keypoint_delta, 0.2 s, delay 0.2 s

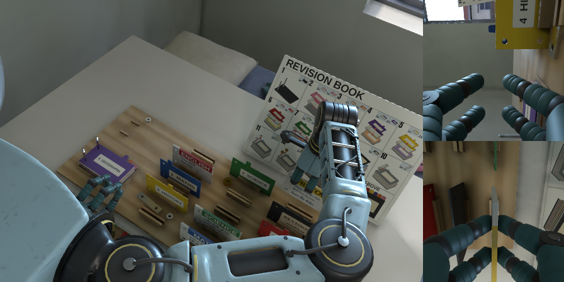R 292 757 521, 0 100 0, 54 0 84, 0, tips 19 -6 130, 19 8 130, -19 8 131, -19 -7 131. L -163 812 517, 58 -5 81, 0 100 5, 17, tips 18 16 131, 19 -17 131, -19 -16 131, -19 17 131. Base. Camera 897, 7 77 64, 100 -9 0

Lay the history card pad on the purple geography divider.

R433449524467493477467499476t500523486i500468477m500465475r500532476 L474513513523434481512430458t500501500i500500500m500500500r500500500 B500500500
